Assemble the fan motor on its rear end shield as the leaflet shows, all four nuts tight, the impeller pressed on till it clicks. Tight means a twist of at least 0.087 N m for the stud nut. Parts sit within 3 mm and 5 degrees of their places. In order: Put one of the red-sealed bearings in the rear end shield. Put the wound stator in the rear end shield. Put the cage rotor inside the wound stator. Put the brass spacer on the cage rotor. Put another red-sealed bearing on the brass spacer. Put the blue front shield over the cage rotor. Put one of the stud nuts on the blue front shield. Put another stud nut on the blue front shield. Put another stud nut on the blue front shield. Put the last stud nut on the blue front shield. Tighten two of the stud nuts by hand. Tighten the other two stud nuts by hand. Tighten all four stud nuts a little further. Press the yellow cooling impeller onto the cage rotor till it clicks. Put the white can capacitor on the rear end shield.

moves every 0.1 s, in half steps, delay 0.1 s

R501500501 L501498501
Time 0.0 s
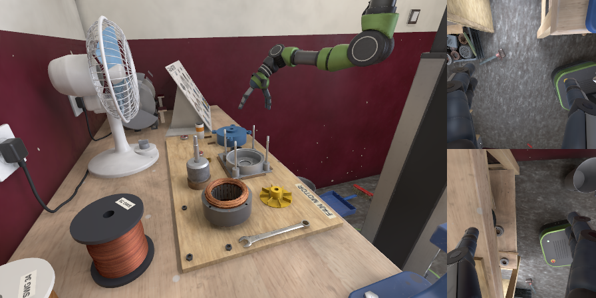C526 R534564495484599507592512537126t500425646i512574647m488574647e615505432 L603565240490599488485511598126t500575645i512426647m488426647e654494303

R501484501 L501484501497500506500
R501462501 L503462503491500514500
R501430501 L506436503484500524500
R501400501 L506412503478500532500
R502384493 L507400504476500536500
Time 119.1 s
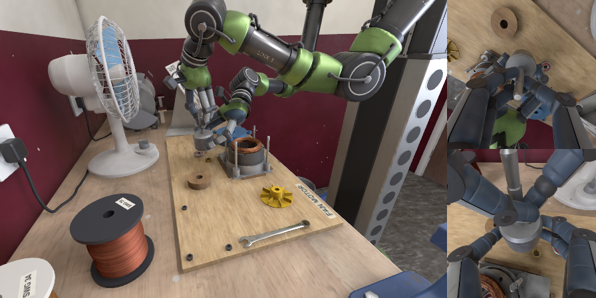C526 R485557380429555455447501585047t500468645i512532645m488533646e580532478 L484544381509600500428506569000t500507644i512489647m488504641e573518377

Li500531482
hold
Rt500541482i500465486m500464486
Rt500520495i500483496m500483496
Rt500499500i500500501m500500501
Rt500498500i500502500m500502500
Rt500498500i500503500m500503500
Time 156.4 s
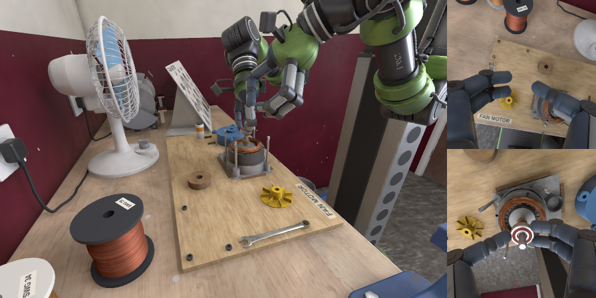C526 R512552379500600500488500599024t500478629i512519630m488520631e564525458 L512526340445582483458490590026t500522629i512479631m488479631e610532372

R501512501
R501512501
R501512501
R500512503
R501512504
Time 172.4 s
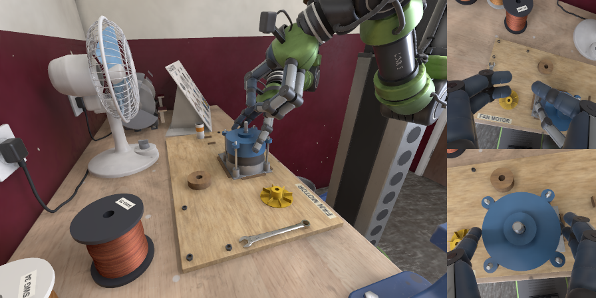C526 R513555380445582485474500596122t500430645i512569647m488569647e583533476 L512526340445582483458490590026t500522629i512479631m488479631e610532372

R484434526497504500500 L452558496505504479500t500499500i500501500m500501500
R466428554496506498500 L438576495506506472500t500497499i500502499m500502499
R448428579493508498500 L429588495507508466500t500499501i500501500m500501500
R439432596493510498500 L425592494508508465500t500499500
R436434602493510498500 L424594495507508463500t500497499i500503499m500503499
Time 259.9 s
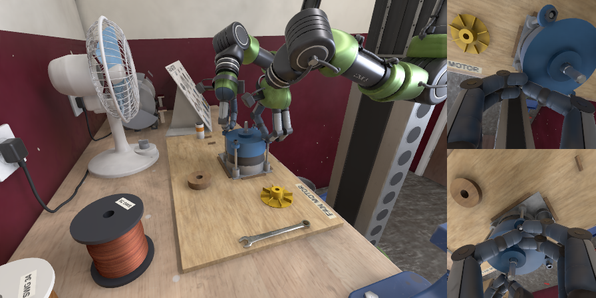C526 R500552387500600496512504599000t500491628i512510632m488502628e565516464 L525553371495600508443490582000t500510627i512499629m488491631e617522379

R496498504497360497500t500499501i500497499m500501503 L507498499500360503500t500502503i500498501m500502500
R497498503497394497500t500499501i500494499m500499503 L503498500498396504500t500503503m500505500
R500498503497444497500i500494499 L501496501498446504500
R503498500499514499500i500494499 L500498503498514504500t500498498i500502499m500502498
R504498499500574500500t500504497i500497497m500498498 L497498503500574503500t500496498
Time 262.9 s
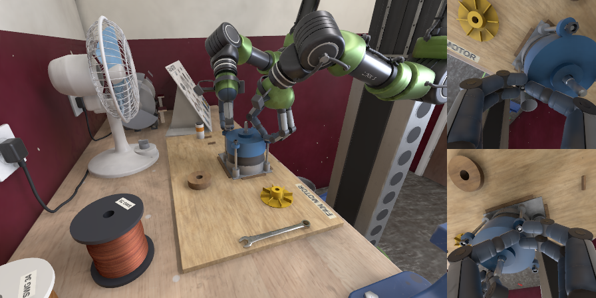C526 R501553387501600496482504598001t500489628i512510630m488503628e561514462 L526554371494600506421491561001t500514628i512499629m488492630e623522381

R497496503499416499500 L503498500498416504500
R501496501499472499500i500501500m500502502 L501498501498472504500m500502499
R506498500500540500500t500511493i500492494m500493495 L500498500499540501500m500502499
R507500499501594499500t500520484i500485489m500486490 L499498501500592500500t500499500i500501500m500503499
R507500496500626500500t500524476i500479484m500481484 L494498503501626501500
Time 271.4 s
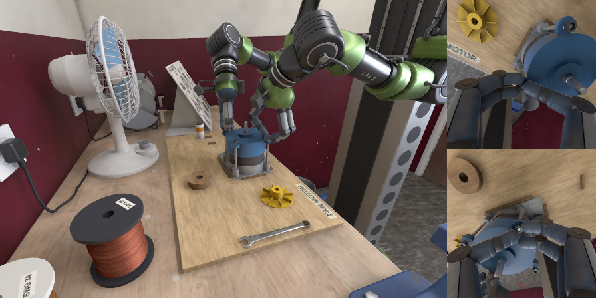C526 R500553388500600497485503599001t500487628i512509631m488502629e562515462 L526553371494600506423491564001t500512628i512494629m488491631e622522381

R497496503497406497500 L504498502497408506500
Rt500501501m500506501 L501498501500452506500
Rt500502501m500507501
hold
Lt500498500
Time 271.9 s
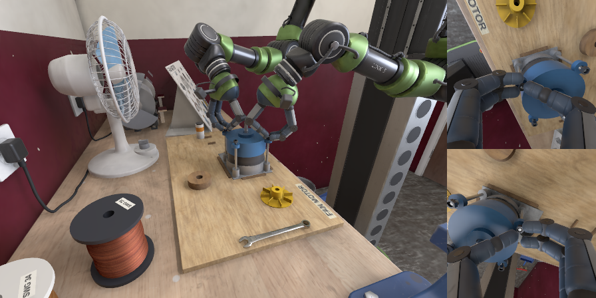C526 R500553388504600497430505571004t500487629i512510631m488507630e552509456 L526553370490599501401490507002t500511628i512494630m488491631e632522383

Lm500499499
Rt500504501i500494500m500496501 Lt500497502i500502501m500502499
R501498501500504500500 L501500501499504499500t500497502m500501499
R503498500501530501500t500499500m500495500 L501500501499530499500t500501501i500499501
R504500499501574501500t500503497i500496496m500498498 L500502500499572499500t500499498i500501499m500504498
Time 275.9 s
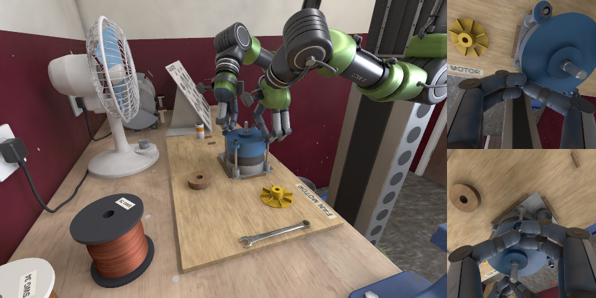C526 R500553387499600497536503593000t500490628i512508631m488503628e566516464 L525553371496600509465491593000t500511628i512498629m488493631e614521378

R503500506500398500500t500498500i500501500m500503501 L506500497500396500500t500501501i500492501m500497499
R501500507499364499500 L509500497500364500500t500501502i500493501
R498498507497356500500 L510498499499358501500t500501502m500497500
R496496507496358498500t500498502i500499500m500501502 L508498500499358501500t500502501i500500501m500500501
R496496504497392497500m500501501 L506498500498392504500t500501500i500505500m500505500
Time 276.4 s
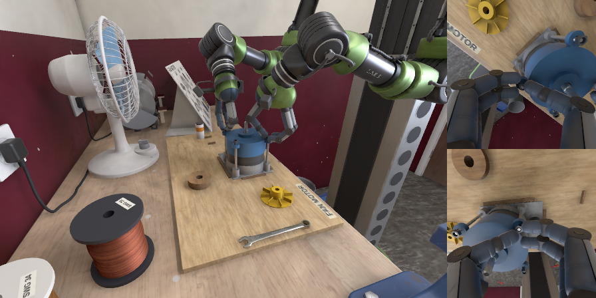C526 R500553388501600497462503592002t500488628i512509631m488505629e560514461 L526553370493600505411492544005t500512630i512490630m488490630e625522381

Rt500502500i500497499m500499500 Li500505500m500505500
R501498499500508497500t500503498i500497498m500498499 L500500500498506504500i500504500m500505500
R504498499500570500500t500504498i500496498m500497499 L499500501499568501500t500496498i500501499m500501499
R507500499501612501500t500503498i500496498m500497499 L496500501500612500500m500502498
R507500496500634500500t500503499i500496498 L494498503501636501500t500494498i500501499m500502498
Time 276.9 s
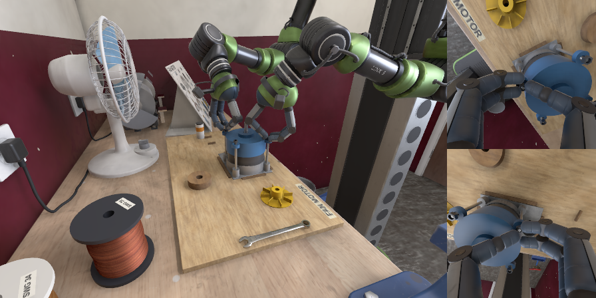C526 R500553388502600496452504587000t500489628i512508631m488504629e555511458 L526553370491600503406491533001t500512629i512495630m488493631e630522383

R506500494499644501500t500504498i500495497m500498499 L493498504501644501500t500496499
R504500493499646501500m500498499 L494498506503646500500t500498500
R503498494497594503500t500502499i500497499m500499500 L497498503503594500500t500500501m500502499
R503500500497500503500t500499500i500500501m500501500 L500500500503500500500t500501500i500499500m500501500
R503500506499418501500t500498500i500501500m500503500 L506500497500416500500t500503500i500498500m500499499
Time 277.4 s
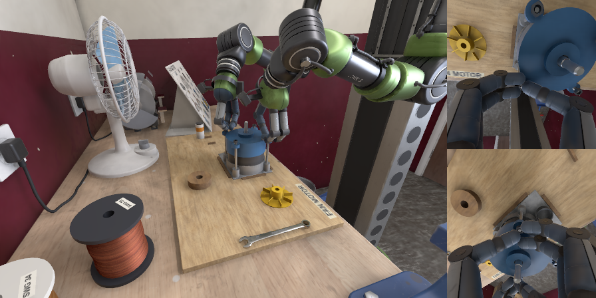C526 R500553387499600496538504593000t500490627i512508631m488502628e567517464 L525553371497599509468490594000t500510628i512496630m488492631e612521377

R501500507500372500500 L509500497499370499500
R498498507499358499500 L510500499500358500500
R497496506497358497500 L508500500500358503500
R496496504497378497500 L506498500498378504500
R499496501497420497500 L504496502498420504500t500499500
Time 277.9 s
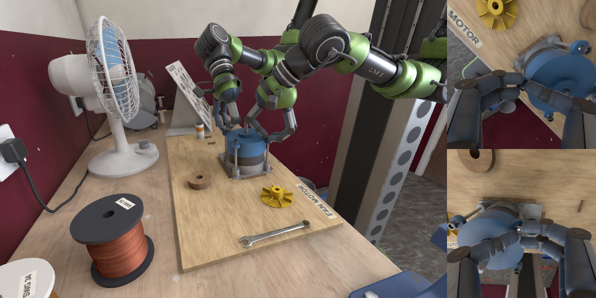C526 R500553388502600497450504586002t500488627i512509631m488504628e558513460 L526554370492600503405492531003t500513628i512494630m488491630e627522382

Rt500501500
Rt500502501i500501500m500503501
Ri500501500 Lt500499500
Ri500501500m500503501 Lt500498500
Rt500500502i500497500m500499502 L501500501t500500502i500501501m500502500
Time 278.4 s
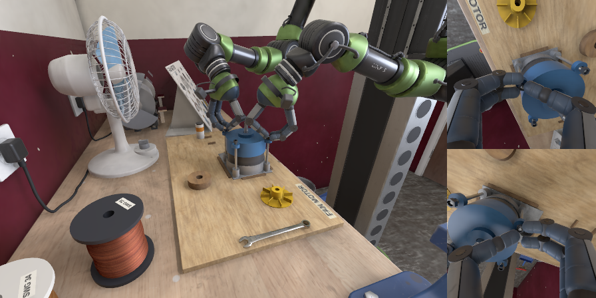C526 R500553388504600497430505571002t500489628i512510631m488507629e552509456 L526553370490600501401490507002t500512628i512494630m488491630e632522383

R501498501500502500500t500503501i500495499m500497501 L501500501500502500500t500497502i500502501m500505500
R501498501500508500500t500504501i500497500m500497501 L500500500500508500500t500500501i500500501m500501500
R503500500501542501500t500502498i500497498m500499499 L500502500500542500500t500498498i500501499m500502498
R504500499501586501500t500513490i500488492m500491494 L497502500500586500500t500497498i500503499m500505498
R504502496501620501500t500521480i500481486m500484488 L494502503500620500500m500504498
R504500496499638501500t500524476i500477483m500482486 L493500504501638501500t500496499
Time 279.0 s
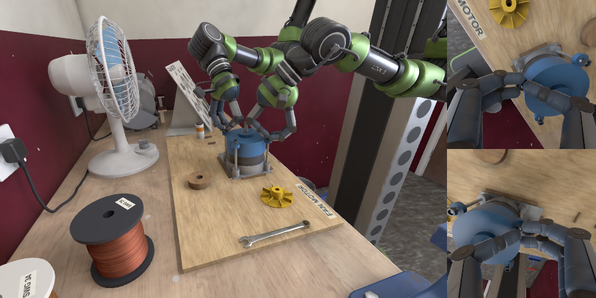C526 R500553388503600497447504585000t500491629i512509631m488503629e556511458 L526553370491600503404491528000t500511628i512495630m488492631e630522382

R502500496497644503500m500487489 L494500506501646501500
R502498496497642503500t500522480i500477484m500489491 L496500507503644500500
R500498500497576503500t500511492i500489494m500495496 L498500504503578500500t500499499m500502499
R501500504496482501500t500499500i500499500m500501500 L503502503501482499500t500501500i500499500m500500499
R500500508497404500500t500498500i500501500m500503500 L506502500500404500500t500502500i500498500m500498500
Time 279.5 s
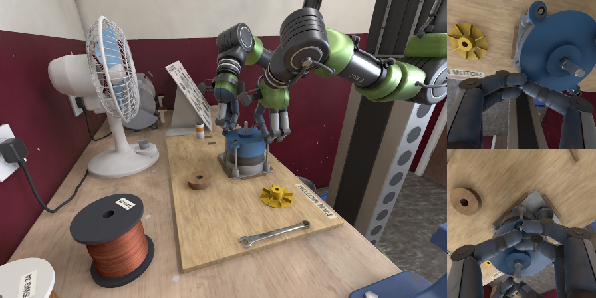C526 R500553386499600497538503592000t500492628i512510631m488497626e568517464 L525553371497600509467490594000t500510629i512498630m488492631e612521377

R498500510499366499500t500497500i500503500m500504500 L508500500500366500500t500503500i500497500
R497500508499356499500t500499500i500503500 L510500499499358501500
R496498507499356499500i500501500m500501500 L510498499499358501500
R497496506496384498500t500498502i500495500m500504505 L506498500498388504500t500501501i500500501m500506499
R500498503 Lt500501501i500501501
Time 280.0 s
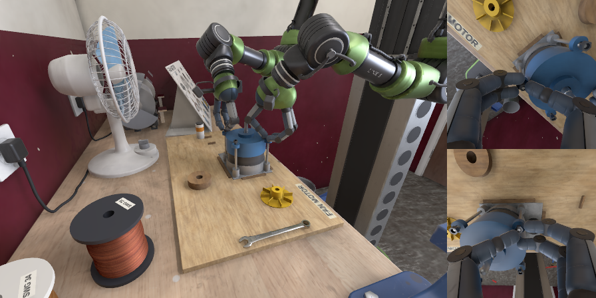C526 R500553388501600497455503589000t500489628i512512631m488501626e557512459 L526554370493600504407492536004t500514628i512495630m488490631e628522382

R503498500499498499500i500494500 L500498503498500504500t500501501m500505500
R504498499501562499500t500502500i500498499m500499500 L499496501499562501500t500494496i500504497m500504497
R506500497500608500500t500504498i500498498m500498498 L496498501500608500500t500483488i500512492m500512491
R507500496500634500500t500505498i500497497m500496498 L491498503501634501500t500476479i500518486m500518485
R506500494499644501500t500503499i500497498m500498499 L493498504501644501500t500479482m500518485
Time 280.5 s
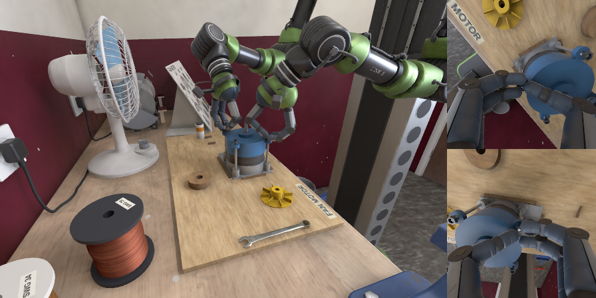C526 R500553388502600497458504591000t500489629i512507631m488503630e557512460 L526554370492600503409491540000t500511627i512499628m488494630e628522382

R504498493497646503500 L496496504503646503500t500478483i500513491m500521485
R502498493497602503500t500501499i500499499 L499496501503602500500t500488492i500506496m500512492
R501500499497510503500t500500499i500501500m500501500 L500496497503510500500t500500501i500499501m500501500
R501500504499424501500t500499500i500502500m500502500 L502496493501424499500t500503501i500497501m500498500
R501500507500374500500t500498500i500502500m500503500 L504498493500374500500t500502501
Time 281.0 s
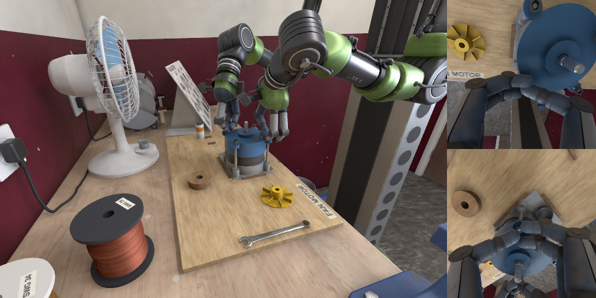C526 R500553387499600496536504593000t500489628i512508631m488501629e568517464 L525554372497600509465490593000t500508625i512504625m488495630e613521377

R498498507499358499500 L507498496500358500500t500498500i500499500
R496498504499356499500 L509498497499358501500i500499500
R496496504497374497500t500499501i500495500m500501501 L508498500498374504500t500497499i500499502m500505497
R499496501497418497500t500499501 L506498500498420504500t500490493i500505498m500512492
R501496501499478499500i500495500 L504498502498478504500i500506498m500513492
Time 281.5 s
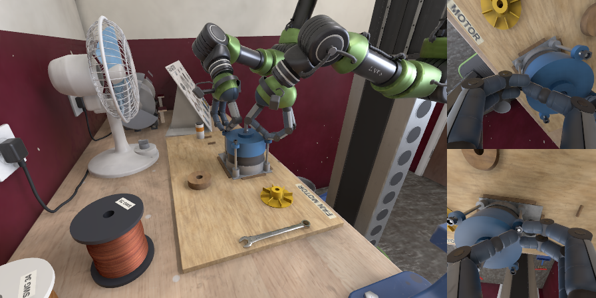C526 R500553388502600497444504583002t500487628i512509631m488504629e555511458 L526553370492600502403492524000t500510626i512502626m488492631e629522382

R506498500500546500500t500507496i500495496m500496498 L501500501500546503500t500490493i500507497m500514492
R507500499500598500500t500516488i500488490m500488492 L499498501500596500500t500489493
R509500495500628500500t500524479i500481484m500482486 L497498503501628499500t500488493i500506497m500514492
R507498496499640501500t500523479i500479483m500484487 L496498504501642501500t500487492m500514491
R506498494499646501500t500523479i500477483m500487490 L496500507501646501500i500506496m500515490
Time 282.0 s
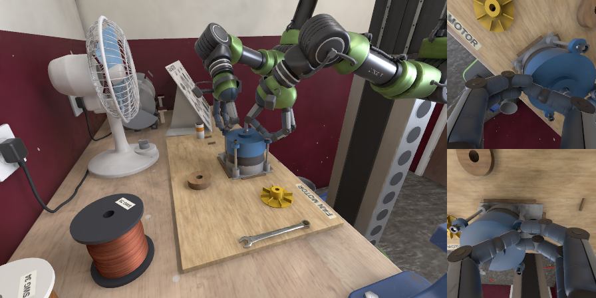C526 R500553387501600497472504596000t500490627i512508631m488497626e560514461 L526554370493600505415491552000t500510626i512505626m488493631e625522382

R503496494497624503500t500517487i500483489m500492494 L497498506503626500500t500490494i500504497m500511493
R504496499496540501500t500505497i500494497m500498498 L501500504503540500500t500497498i500501499m500504498
R504498504497448500500t500498501i500501500m500502500 L506500500501448499500t500501500i500499500m500499500
R505498509497384500500m500503500 L507500499500384500500t500503500i500498500m500498500
R504498507499360499500t500501500i500502500 L510500499500360500500t500501500
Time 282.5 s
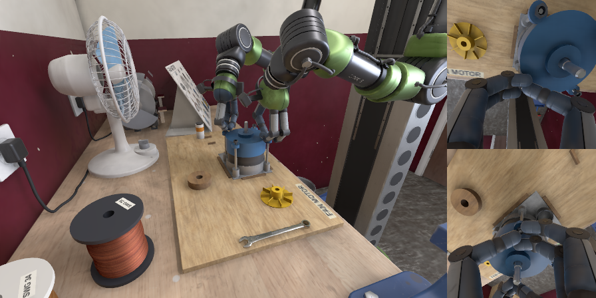C526 R500553387499600497527504596000t500490626i512508631m488496626e567517464 L525554371496600509456490589000t500510626i512504627m488493631e614521378

R498498507497356500500t500503500i500502500m500502500 L508500500499356501500t500497500
R494496506497364497500t500496503i500496500m500506505 L507498499497364503500t500500503i500493504m500504499
R494496503497406497500t500500501i500496498m500502503 L503498500498406504500t500502502i500497503m500503499
R499496501499458499500t500511492i500488492m500494497 L503498500498458504500t500497499i500501501m500506497
R504498499500528500500t500516488i500487491m500488493 L500500500500526503500t500499499i500502500m500504498
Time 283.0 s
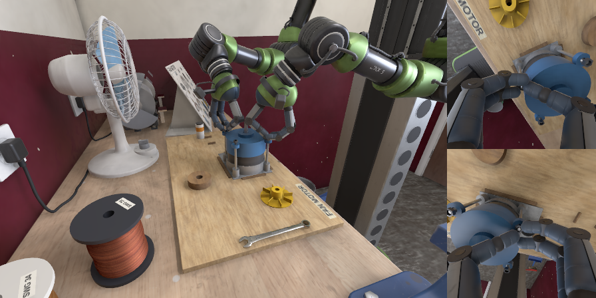C526 R500553388503600497436504577000t500488628i512508631m488501629e554510457 L526553370492600502402491516000t500511628i512500629m488492631e630522382

R506498497500584500500t500516489i500485491 L499500501500582500500i500502500
R506498497500622500500t500514490 L494500503500622500500
R504498496500638500500t500515490i500484490m500492495 L494500506501638501500
R503500494499644501500t500516488i500483489m500492494 L494498506503646503500t500499501
R502498493497640503500t500514490i500485491m500493495 L494498506504640502500i500501500
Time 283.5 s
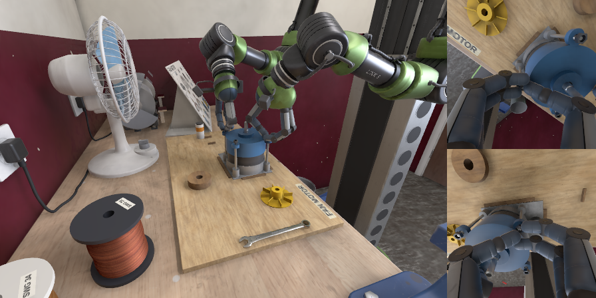C526 R500553387501600497486503599000t500490627i512508631m488496627e562515462 L526554371494600506424491565000t500511627i512501629m488494631e622522381

R502498496497568503500t500506496i500493496m500497498 L497498503503568500500t500501501i500498500m500500499
R501500501496472501500t500499500i500501500m500501500 L501500501500472500500t500503501i500491501m500496499
R501500507497398500500t500498500i500502500m500502500 L504500499499396499500t500505502i500485501m500493500
R500498508499364499500t500496500i500503500m500503500 L509498497500364500500i500486501m500492500
R498498507499356499500t500494500i500506500m500509500 L510498499499356501500
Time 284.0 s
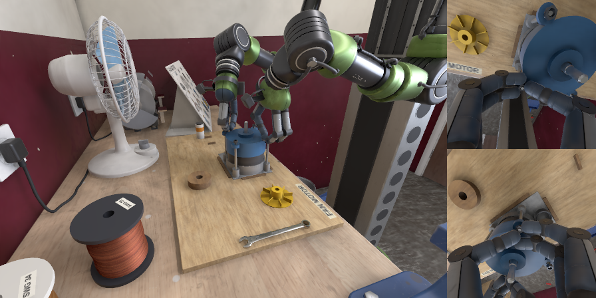C526 R500553387499600496514504599000t500489627i512509631m488497627e566516464 L525554371495600508445491583004t500513628i512495630m488490630e617522379

R496496504499358499500t500495501m500515502 L510498499498358504500
R497496503497388497500t500498502i500504500m500515503 L506496500498390504500m500499500
R499496501497434497500 L501496501498436507500
L499496501498474504500
R501498501499492499500t500500501m500503501
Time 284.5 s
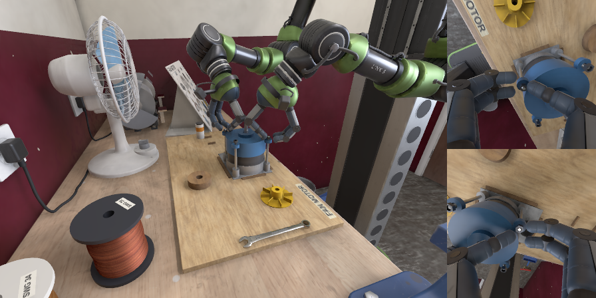C526 R500553388503600497432504573012t500484629i512515631m488512629e553510457 L526554370491600501401491510014t500516629i512485631m488485631e632522383

hold
hold
R501498501500504500500 L501500501500546500500
R501498501500508500500t500506497i500495498m500496499 L497500500500586500500t500494497i500504498m500504498
Rt500503499i500498499m500498500 L494496500500584503500t500497500i500502500m500503500
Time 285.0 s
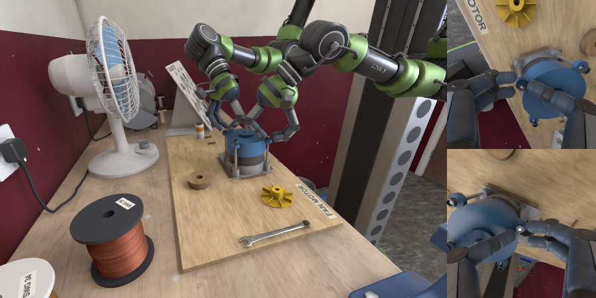C526 R500553388504600497430505571014t500484629i512515631m488515630e552509456 L526554370490600501401490513014t500516629i512485631m488485631e632522383

Rt500511494i500492496m500492497 L494494500500550503500t500491495i500507497m500507497
Rt500500502i500499501m500499501
Rt500505497i500495498m500495498 L503498503t500493496i500506497m500506497
Rt500513491i500490495m500490494 Lt500495498i500504499
Rt500518485i500485491m500485491 Li500503499m500505498
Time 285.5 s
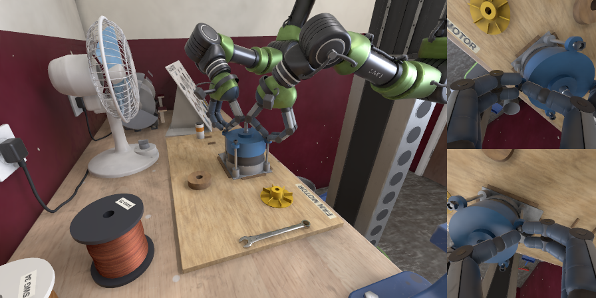C526 R500553388504600497432505573003t500490627i512510629m488510629e553510457 L525553370491599504413490548001t500509626i512492628m488490629e627522382

R503498503500504500500t500520483i500483489m500485491 Lt500494497i500503500m500506498
R501498504499510501500t500522480i500480487m500489494 L503500503500506500500t500493496i500503499m500507497
R503498503499548501500t500523479i500478486m500490494 L503500503500532500500t500492496
R503498500500590500500 L501500504500562500500t500491495i500503499m500508496
R504498499500624500500 L498500504499586499500m500509496
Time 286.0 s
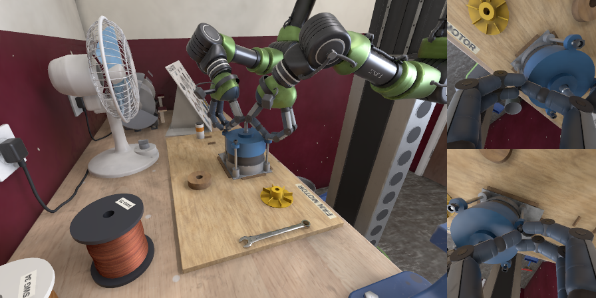C526 R500553388503600496439505579000t500492627i512510629m488498624e554511458 L525553370491599505416489553000t500509627i512496627m488490629e626522382

R503500497500638500500i500477486 L498500504499596499500t500490494i500503499
R503500497499642501500 L500500506501598499500t500489493m500510495
R500498497497630503500t500520484i500481489m500493496 L500500506501590499500t500491494m500509496
R501498501496554501500t500508495i500492497m500497499 L503502503501526499500t500497498i500501500m500503499
R503500506496462501500t500499500i500501500m500501500 L506502500500446500500t500501500i500499500m500499500
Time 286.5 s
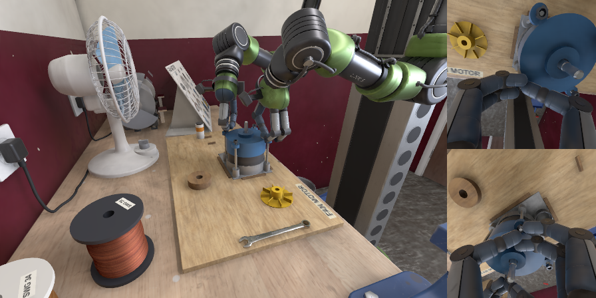C526 R500553386499600497530503595000t500492627i512510629m488497624e567517464 L525553371496599509466490594000t500508627i512499626m488490629e612521377

R501500510499392501500 L509502497500384500500
R500500511500362500500 L510500499500360500500
R498500510499356499500t500500501i500500501m500507502 L510500499499356501500i500499500
R497498506497360497500t500497502i500500501m500506506 L510500499500360503500t500503502i500497504m500500501
R498498504497396497500i500497501 L506498500498396504500i500498504m500504501
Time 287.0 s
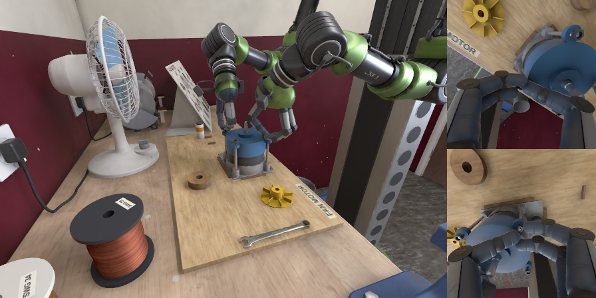C526 R500553388501600497469503595000t500489627i512511629m488499625e560514461 L526553371493600505415491551000t500510627i512498626m488489630e625522381

R499498501497444497500i500496501 L503498500498446504500
R503498500499514499500i500496501 L500500500498512504500m500505500
R504498499500574500500i500499500 L497500500499572501500t500499500m500501499
R507498499500616500500t500510494i500493495m500493496 L496500501500616500500t500488492i500509495m500509494
R507498496500636500500t500519486i500486490m500486490 L493498504501636501500t500489493i500508495m500507495
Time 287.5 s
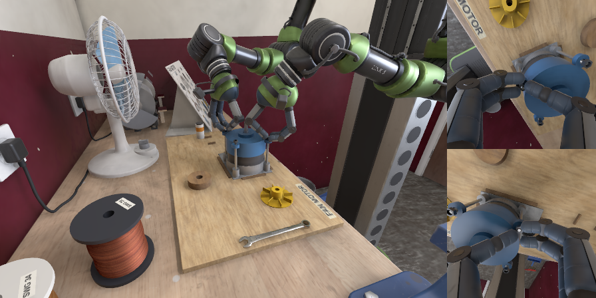C526 R500553388502600496445505583002t500487629i512508631m488504630e555511459 L526554370491600502404491526001t500513629i512495630m488493631e630522383

R504498493499644501500t500525477i500479484m500480484 L493498504501644501500t500493496i500505497m500506496
R503498492499644501500t500522480i500480486m500486489 L497496506501646501500t500495498m500506497
R502498496497584503500t500512492i500489494m500495497 L498496504501586501500t500498499i500501500m500503499
R501498501496490501500t500499501i500499500m500504502 L503496500503492500500t500501500i500499500m500499500
R501498507497410503500t500497501i500501500m500506502 L506498497501408499500t500502500i500498500m500498500
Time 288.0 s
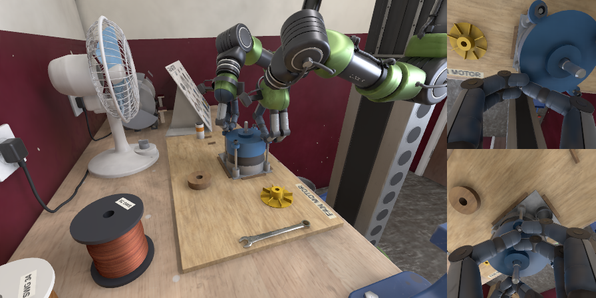C526 R500553387499600497537503593000t500490627i512509630m488496626e568517464 L525554371496600509467490594000t500509627i512500628m488493631e612521377

R500498508499368501500m500505501 L509498497501368499500
R498500507497358500500t500499500 L508498500500358500500
R497498506497358497500 L508498500499358501500
R497496503497382497500t500500502i500495500m500503503 L506498500498382504500t500502502i500497503
R499496501t500498502i500495500 Lt500499500i500500501m500503498
